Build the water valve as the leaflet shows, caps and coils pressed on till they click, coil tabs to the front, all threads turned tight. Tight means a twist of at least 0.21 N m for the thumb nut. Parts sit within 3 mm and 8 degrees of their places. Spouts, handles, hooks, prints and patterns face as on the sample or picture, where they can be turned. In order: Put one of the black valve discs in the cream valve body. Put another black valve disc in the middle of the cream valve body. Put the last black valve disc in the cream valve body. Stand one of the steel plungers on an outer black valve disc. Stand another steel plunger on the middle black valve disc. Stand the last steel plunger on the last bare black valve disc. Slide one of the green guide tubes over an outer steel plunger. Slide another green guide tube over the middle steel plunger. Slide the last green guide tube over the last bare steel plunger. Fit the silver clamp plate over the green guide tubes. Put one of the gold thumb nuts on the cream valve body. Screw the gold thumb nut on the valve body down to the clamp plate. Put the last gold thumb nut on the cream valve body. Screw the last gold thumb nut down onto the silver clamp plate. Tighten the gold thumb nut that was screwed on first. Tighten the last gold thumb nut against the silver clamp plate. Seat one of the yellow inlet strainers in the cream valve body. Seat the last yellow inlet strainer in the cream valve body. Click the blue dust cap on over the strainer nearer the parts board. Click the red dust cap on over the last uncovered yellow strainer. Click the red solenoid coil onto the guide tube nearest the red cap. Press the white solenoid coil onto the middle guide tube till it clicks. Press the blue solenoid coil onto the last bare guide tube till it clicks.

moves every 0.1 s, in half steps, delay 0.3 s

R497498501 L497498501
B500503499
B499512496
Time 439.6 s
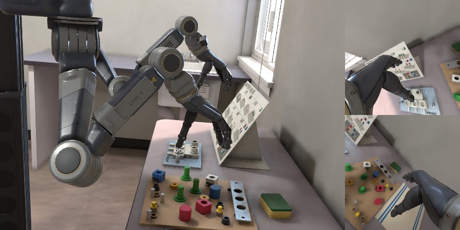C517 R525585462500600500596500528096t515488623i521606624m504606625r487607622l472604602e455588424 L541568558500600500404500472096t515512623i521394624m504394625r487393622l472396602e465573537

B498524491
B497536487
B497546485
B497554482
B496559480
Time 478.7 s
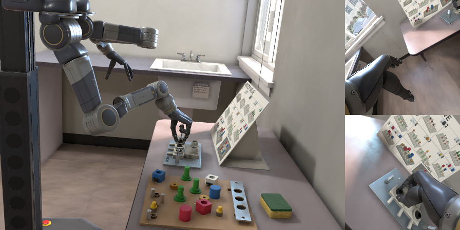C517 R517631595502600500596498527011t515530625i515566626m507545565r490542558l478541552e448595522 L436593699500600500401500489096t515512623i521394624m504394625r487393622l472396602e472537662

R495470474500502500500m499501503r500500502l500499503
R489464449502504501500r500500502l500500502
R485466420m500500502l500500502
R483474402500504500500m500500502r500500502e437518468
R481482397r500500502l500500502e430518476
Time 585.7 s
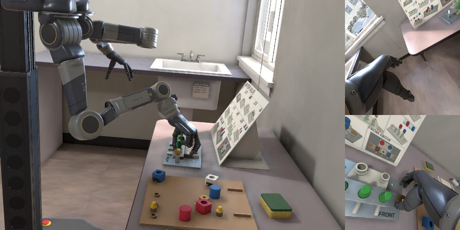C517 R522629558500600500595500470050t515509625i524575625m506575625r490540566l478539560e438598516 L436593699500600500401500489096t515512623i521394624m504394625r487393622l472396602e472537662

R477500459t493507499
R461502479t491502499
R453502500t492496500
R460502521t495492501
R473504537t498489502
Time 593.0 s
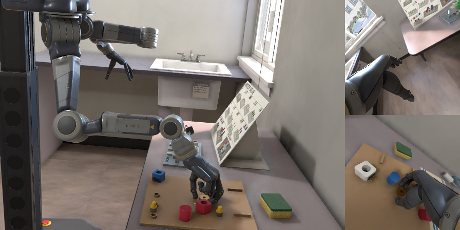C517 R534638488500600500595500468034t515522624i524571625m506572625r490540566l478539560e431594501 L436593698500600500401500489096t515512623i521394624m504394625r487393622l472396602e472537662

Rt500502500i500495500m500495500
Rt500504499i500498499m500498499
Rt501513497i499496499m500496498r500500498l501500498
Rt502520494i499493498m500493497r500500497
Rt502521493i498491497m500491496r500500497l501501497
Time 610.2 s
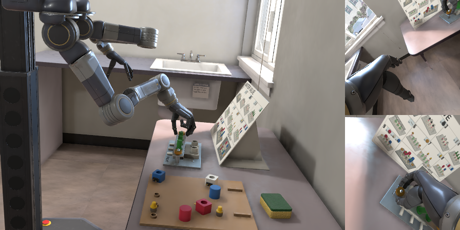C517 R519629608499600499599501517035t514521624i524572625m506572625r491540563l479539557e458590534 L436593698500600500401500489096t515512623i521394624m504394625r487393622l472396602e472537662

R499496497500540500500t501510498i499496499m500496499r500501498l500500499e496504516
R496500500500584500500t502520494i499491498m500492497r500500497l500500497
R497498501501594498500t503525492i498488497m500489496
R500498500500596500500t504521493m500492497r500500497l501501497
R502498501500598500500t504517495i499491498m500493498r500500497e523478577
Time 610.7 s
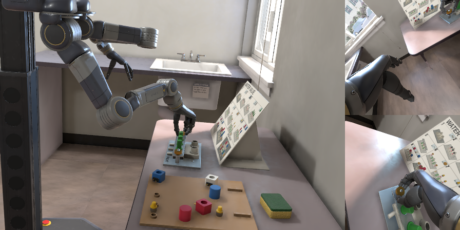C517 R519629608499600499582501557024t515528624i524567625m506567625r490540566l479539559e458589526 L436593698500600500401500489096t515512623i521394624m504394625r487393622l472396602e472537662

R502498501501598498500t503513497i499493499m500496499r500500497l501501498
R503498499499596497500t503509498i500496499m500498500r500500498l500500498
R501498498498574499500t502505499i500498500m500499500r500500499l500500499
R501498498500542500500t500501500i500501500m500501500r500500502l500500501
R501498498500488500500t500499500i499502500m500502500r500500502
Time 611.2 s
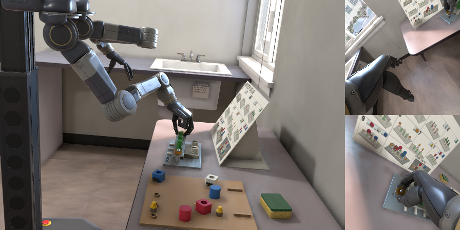C517 R519629608499600500596501471021t513529624i524565625m506564624r490540561l479540555e460587544 L436593699500600500401500489096t515512623i521394624m504394625r487393622l472396602e472537662

R501498498500436500500t501498500i499504500m500503500e495522438
R500500496500408500500t501498500i500505500m500504500
R497500497500400500500t501495499i500505500m500505500r500500501l500500501
R496498499500398500500t501495499m500504500r500500502l500500502e483520419
R498498499502400501500t502502500i500498500m500499501r500500504l500499504
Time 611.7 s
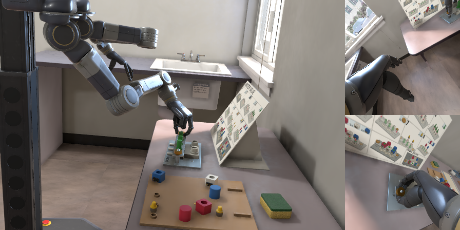C517 R519629609500600500591500459026t513526625i523568625m506567625r490540562l479540555e461585548 L436593699500600500401500489096t515512623i521394624m504394625r487393622l472396602e472537662

R498498499502402501500t501505500i501495500m500496500
R498498499502404501500i501495500m500495500e517484449
R501498498503454499500i500498500m500498500
R501498496502532501500t501511497i499495498m500495498r500501498l501500499
R498500499500582500500t502521494i498490497m500491496r500500497l501500497
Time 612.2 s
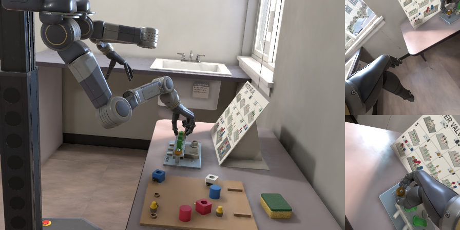C517 R519629609500600499586501550030t515525624i524570626m506569625r490540566l478539559e458590528 L436593699500600500401500489096t515512623i521394624m504394625r487393622l472396602e472537662

R498500499500596500500t503525491i498488496m500488495r500500497
R500498500500598500500r500500497l501500497e512490564
R501498498500598500500i499488497m500488496r500500497
R501498498498598499500t503523492r500500497l500500498
R501498498498598499500t503521493i498490497m499490496
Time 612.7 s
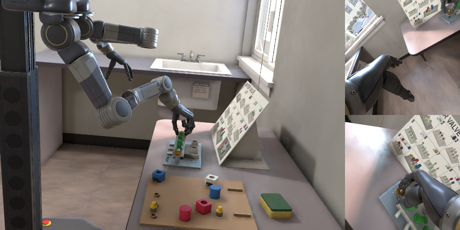C517 R519629608499600500596501526021t515529623i524566625m506566624r490540563l479539557e457590532 L436593699500600500401500489096t515512623i521394624m504394625r487393622l472396602e472537662

R501498498498576499500t501510497i499496498m499495498r500500499
R499496497498544499500t501500500i499501500m500501500r500500501l500500501
R500496496500494500500t501499500i500502500m501502500
R500498496500440500500t501498500i500503500m501503500e496522441
R499500497500410500500t501498500i500504500m500504500r500500501
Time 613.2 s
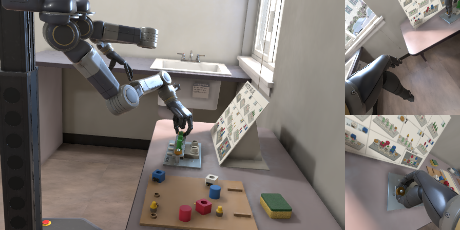C517 R519629609500600500583500445021t514529624i524565625m506565625r490540560l479539554e461583553 L436593699500600500401500489096t515512623i521394624m504394625r487393622l472396602e472537662

R497500497500400500500t499498499m500504500l501500500
R499498497502398501500e484522417
R498498499502400501500t500499501i500501501m500500501r500500503l500500503
R498498499500400500500t500502501i500497501m500496501r500501504l500499504
R498500499500402500500e515484448
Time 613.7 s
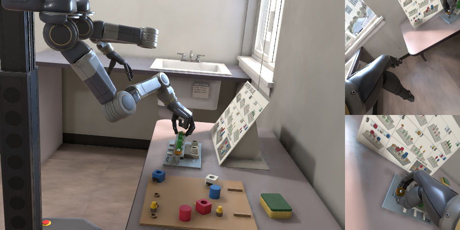C517 R519629608500600499600500494030t515525624i524570625m506570625r491540562l479540555e459589539 L436593698500600500401500489096t515512623i521394624m504394625r487393622l472396602e472537662

R499498497503426499500i500498500m500498500
R501496498504466500500t501511498i499494499m500495498r499500499l500501499
R498498499502492501500t501503499i500497499m500497499r499500500l500501500
R498498499t501512497i499492498m500493498r500500498l500501499
Rt502520494i499488497m499490497r500500497l500500497
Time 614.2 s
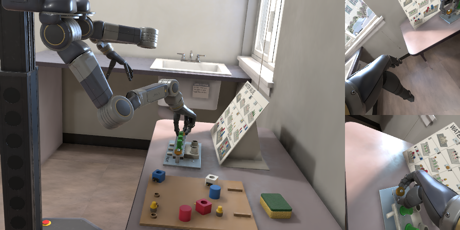C517 R519629608500600499569500573027t515526624i524568626m506567626r491541566l479539559e460588524 L436593699500600500401500489096t515512623i521394624m504394625r487393622l472396602e472537662

R498498499500522500500t502521493m499490496l501500497
R498498499500560500500t502520494r500500497l501501498
R498498499500586500500t502515496i498492498m500494498r500500497l501501498
R498498499500596500500t503510497i498494498m501497499l500500498e499502555
R499500497500598500500t503507499i499495499m501498500r500501497l500500498
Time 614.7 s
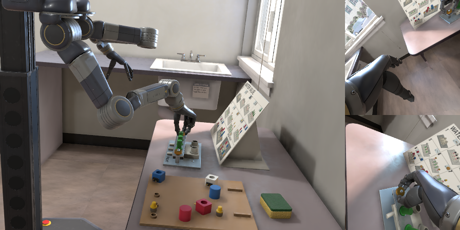C517 R519629608500600499575500566020t514529624i525565625m506564624r490540562l479540556e459588524 L436593698500600500401500489096t515512623i521394624m504394625r487393622l472396602e472537662

R499500497498598499500t503505499i499496499m500498500l500500498
R498498499498598499500t503504499i499497499m500499500l500501498
R498498499498598499500t503503500i499498500l500501500
R498498499498580499500t502502500i500499500m500499500l500500501
R498498499500548500500t500501500i501500500m501500500e513474545
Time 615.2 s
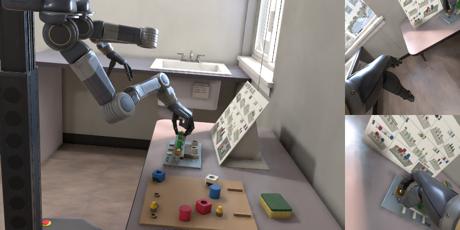C517 R519629608499600500598501483022t514528624i524565625m506564625r490541558l479540553e459588539 L436593699500600500401500489096t515512623i521394624m504394625r487393622l472396602e472537662

R499498497500498500500t500499500i500501500m500501500
R499500497500444500500t500498500i500503500m500503500
R500500496500412500500t500496500i500504500m500504500
R497498497500400500500t500494500i500506500m500507500r500500502l500500501e482530410
R496498499503400499500t501496500r500499504l501498503
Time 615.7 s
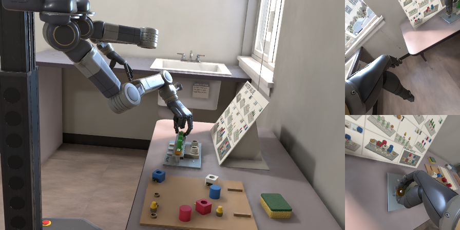C517 R519629609499600500586500449025t514526624i524566626m507566626r490541558l478541553e462583553 L436593699500600500401500489096t515512623i521394624m504394625r487393622l472396602e472537662

R498500499502400501500m500503500r500499504
R498500499500400500500t502505499i499497499m500498499r500499506l501499505e500498438
R499498497501402498500t502513498i499492499m500493498r500500503l500500502
R501496496503442499500t501505500i500495500m500495500r500500503l500500502
R501498496502518501500t500502501i500497501m500496501l500500501
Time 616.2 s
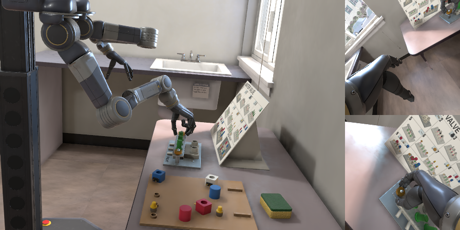C517 R519629609499600499592501539037t514521624i524572626m507573626r490540562l479539556e457590532 L436593699500600500401500489096t515512623i521394624m504394625r487393622l472396602e472537662

R499500497499574502500t499504499i500499500m500499500
R497500501500594500500t501516496i499494498m499495498r500500497l500501498e499504553
R498500499500598500500t502521493i499490496m499491496l501500497
R501498498500598500500t503518494l501501497
R501498496498596499500t503520493i498488497m500489496r500500497l501501498
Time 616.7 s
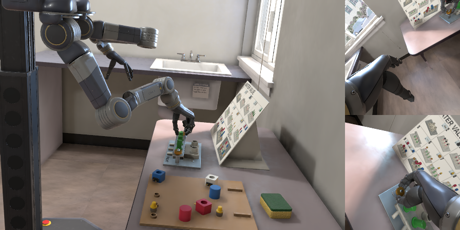C517 R519629609499600500592501539024t515528624i524567626m506567625r490540566l479539559e457590528 L436593699500600500401500489096t515512623i521394624m504394625r487393622l472396602e472537662

R501498496498596499500t503521493l500500498
R501498498498582499500t501512497i499494499m500495499r500500499l500500499e520462578
R499498497498550499500t500502500i500500499m500501500r500500502l500499501
R499498497500524500500t500499500i500502500m500502500r500500502
Rt501498500i500503500m500503500l500500501
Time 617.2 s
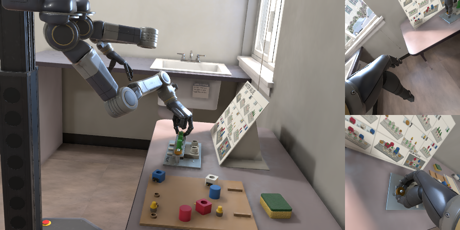C517 R519629609500600500587500451021t515529624i524565625m506565624r490540561l479540555e460586549 L436593699500600500401500489096t515512623i521394624m504394625r487393622l472396602e472537662

R499498497t501497500i500504500m500504500
R499498497
hold
Rt500498500i500501500m500502500r500500501l500500501
R497492497t500497500i500501500r500500502l500500502
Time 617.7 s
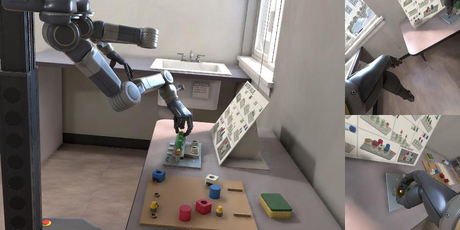C517 R519629608500600500578500437029t515525624i524569625m506569625r491540563l479539556e462582555 L436593698500600500401500489096t515512623i521394624m504394625r487393622l472396602e472537662

R498476493i500502500
R498466489500496500500t500498500m500501500r500500502l500500502
R497466484500484500500
R497474480500474500500t500498500m501501500
R496478475500468500500
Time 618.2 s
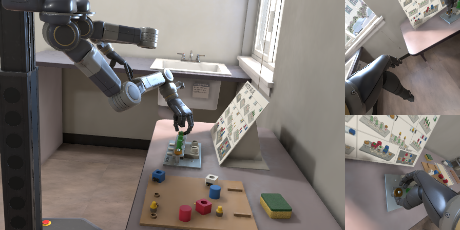C517 R519626608500600500578500438034t515522624i524572625m506572625r491540565l478539558e462582555 L436593699500600500401500489096t515512623i521394624m504394625r487393622l472396602e472537662

R495482473500464500500
R496484471500464500500
R497486469500464500500
R496488464502466501500e484516445
R494490459502466501500e481516444
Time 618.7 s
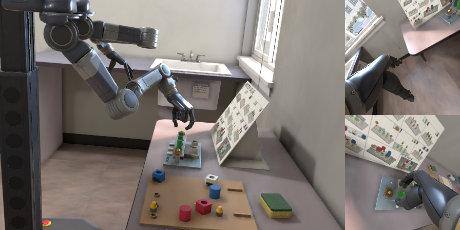C517 R518619602500600500592500462037t515520624i524573625m507573625r491540566l478539559e461586544 L436593699500600500401500489096t515512623i521394624m504394625r487393622l472396602e472537662

R495492456500464500500
R495494451500464500500
R494494447500466500500
R495496445500466500500
R495496440500464500500
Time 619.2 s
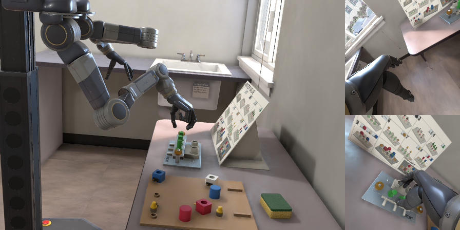C517 R517617591500600500600500495037t515520624i524573625m507573625r491540566l478539559e455591529 L436593699500600500401500489096t515512623i521394624m504394625r487393622l472396602e472537662

R493498438500464500500
R493502440500464500500e456510464
R494504442500464500500e463506469
R494506447500464500500e469504474
R494506453500464500500
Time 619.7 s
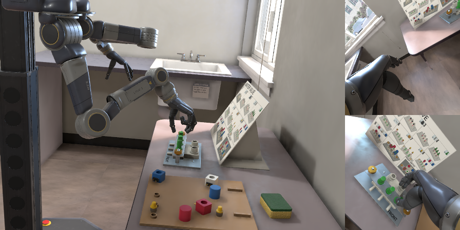C517 R516616576500600500596500528037t515520624i524573625m507573625r491540566l478539559e443597517 L436593699500600500401500489096t515512623i521394624m504394625r487393622l472396602e472537662

R496506458500464500500
R497508463500464500500
R496510466500466500500
R495512473500466500500
R497512480500468500500
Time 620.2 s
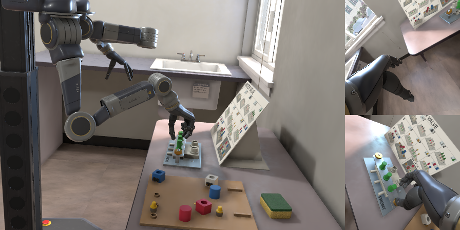C517 R515618563500600500581500559037t515520624i524573625m507573625r491540566l478539559e434598510 L436593698500600500401500489096t515512623i521394624m504394625r487393622l472396602e472537662

R497514484500474500500
R499518487498484499500
R497518490
hold
R498502499500500500500
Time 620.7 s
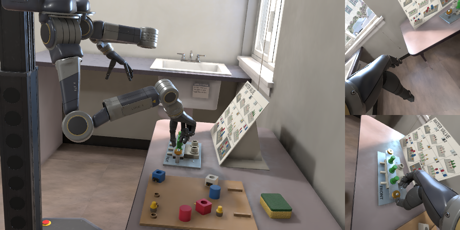C517 R515622557500600500561500579037t515520624i524573625m507573625r491540566l478539559e434596506 L436593698500600500401500489096t515512623i521394624m504394625r487393622l472396602e472537662

hold
hold
R498498499
hold
hold
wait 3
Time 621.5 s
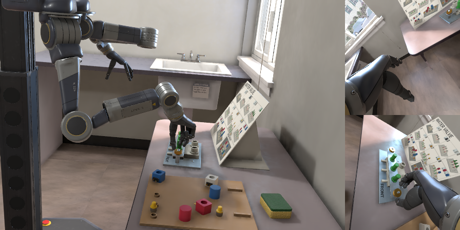C517 R514623556500600500560500580037t515520624i524573625m507573625r491540566l478539559e433596506 L436593698500600500401500489096t515512623i521394624m504394625r487393622l472396602e472537662

R498510499
R498522499
R500524500
R500520500
R497514501
R495504502
hold
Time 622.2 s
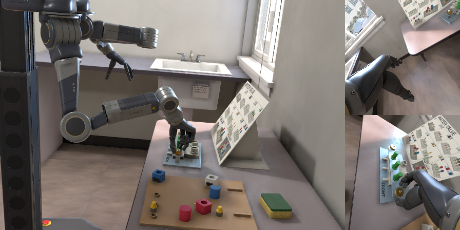C517 R515628556500600500560500580037t515520624i524573625m507573625r491540566l478539559e432597507 L436593698500600500401500489096t515512623i521394624m504394625r487393622l472396602e472537662

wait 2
Rt500505500i500497500m500496500
hold
Ri500497500m500496500
Rt500503500i500497500m500496500
Rt500503500i500497500m500496500
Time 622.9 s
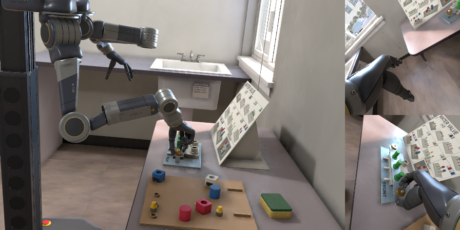C517 R514629556500600500560500580036t515521624i524572625m507572625r491540566l478539559e431598508 L436593698500600500401500489096t515512623i521394624m504394625r487393622l472396602e472537662

Rt500503500i500497500m500496500
Rt500503500i500497500m500501500
Rt500499500i500497500
Ri500497500
Ri500496500
Rt500506499i499499500m499498500
Rt501515496i498495498m499494498r499501498l501500498
Rt501516496i498494498m499493498r500500497
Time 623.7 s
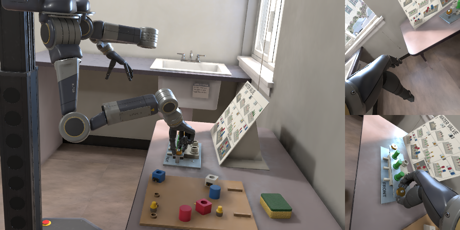C517 R514629557500600500560500580025t515526624i524564625m507568625r491540566l478539559e431598508 L436593698500600500401500489096t515512623i521394624m504394625r487393622l472396602e472537662

Rt501516496i499493498m500493498r500500497l501500497
R501498498500508500500t502519494i499491497m500491497r500500497
R500498500500520500500t502522493i499489497m500490496r500500497l501500498
R500498500500528500500t502523491i498489496m500489495r500500497l500500498
R501498498500532500500t503527490i498488496m499488495r500500497l500500498e482508515
R501498498501532498500t503525490i498489496l500500498
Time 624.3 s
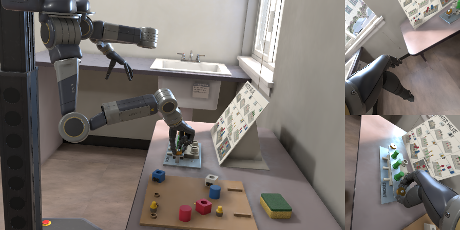C517 R514629556500600500563500577020t515529624i524563625m506566625r490540562l479539556e431598508 L436593698500600500401500489096t515512623i521394624m504394625r487393622l472396602e472537662

R501498498501532498500t503526490i498488496r500501497l500501498
R501498498500534500500t503530488i498487495m500486494l500501498
R501498498498532499500t503531487i498486495
R501498498498524499500r499501499l500501499
R501498498500512500500
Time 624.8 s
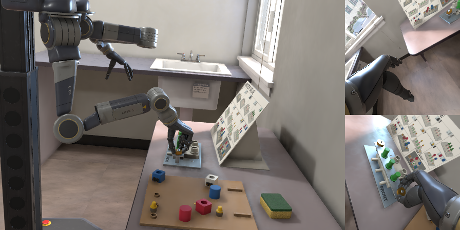C517 R514629557500600501583500555019t515530624i524563625m505566625r491541558l479540553e425601514 L436593699500600500401500489096t515512623i521394624m504394625r487393622l472396602e472537662

hold
Rm499485494r500502499l500501499
hold
R501498496501508498500
R501498496501522498500
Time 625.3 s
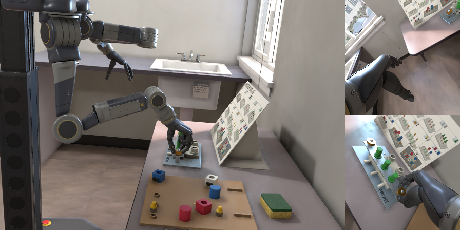C517 R514629557499600500590500543019t514530624i524562624m506566625r490542556l478541551e423602517 L436593698500600500401500489096t515512623i521394624m504394625r487393622l472396602e472537662

R501498496498532499500
R501498496498534499500
R501498496500536500500
R501498496500536500500
R500498496500528500500
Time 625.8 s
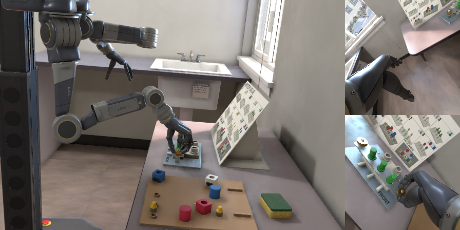C517 R514629557500600500596500526019t514530624i524562624m506566625r490543556l478542551e422602519 L436593699500600500401500489096t515512623i521394624m504394625r487393622l472396602e472537662

hold
Rt506531487m500485493
R500498496
hold
R500498496498508499500
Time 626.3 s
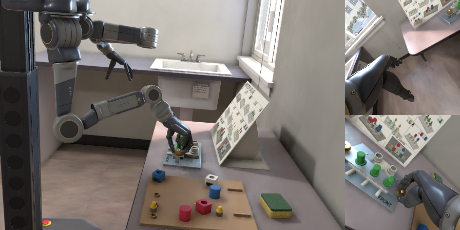C517 R514629557500600501600500504019t514530624i524562624m506566625r490543556l478542551e422603521 L436593699500600500401500489096t515512623i521394624m504394625r487393622l472396602e472537662

R500498496498520499500
R500498496500528500500
R500498496500530500500
R500498496500530500500
R500498496500532500500e529494492
R500498496500524500500
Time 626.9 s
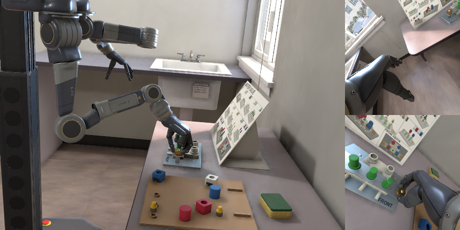C517 R515629557500600500599500489019t514530624i524562624m507566625r490543556l478542551e423603521 L436593699500600500401500489096t515512623i521394624m504394625r487393622l472396602e472537662

R500498496500512500500
Rt508531487m499484493
hold
hold
R500498496497512501500
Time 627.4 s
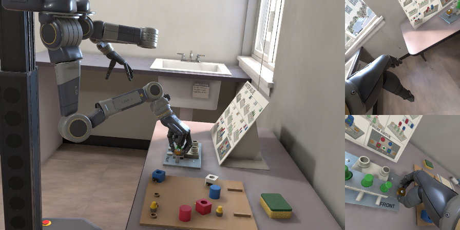C517 R515629557500600501595500470019t513530624i524562624m507566625r490543556l478542551e428602521 L436593699500600500401500489096t515512623i521394624m504394625r487393622l472396602e472537662

R500498496497526501500
R500498496500532500500
R498498495500532500500
R498498495500530500500
R498498495500528500500
